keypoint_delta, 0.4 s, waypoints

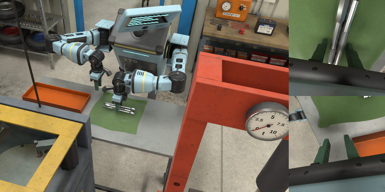R -205 1000 1227, 0 100 0, -26 1 -97, 34. L -67 1050 1102, 0 100 0, 26 0 97, 44. Base. Camera 1072, 5 65 76, 100 -8 0

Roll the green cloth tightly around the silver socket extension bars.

R501500502499500497498499497 L503458502501500500501500500
